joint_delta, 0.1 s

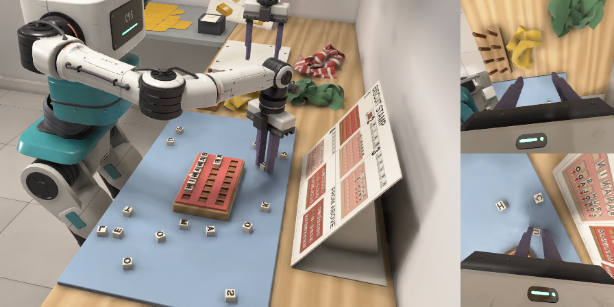R joints 84 19 -89 71 -95 87 2, 548 -103 32, -1 0 -100, 76 -65 -1, 27. L joints 125 40 -117 93 -64 87 135, 481 227 204, 0 0 -100, 100 -2 0, 77. Torso joints 293. Base. Camera 602 -1035 664, -13 83 -55, 98 19 5

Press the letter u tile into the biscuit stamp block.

R500500499503498500502473 B500500500
